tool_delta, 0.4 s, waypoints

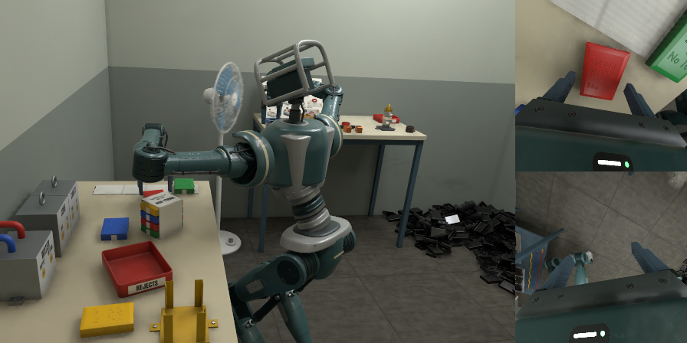R 95 471 2041, -1 100 0, 65 0 76, 104. L -320 594 1383, 1 100 0, 91 -1 40, 89. Base. Camera 641, 2 34 94, 100 -6 0

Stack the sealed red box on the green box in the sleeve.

R500500500 L505501528500500500482
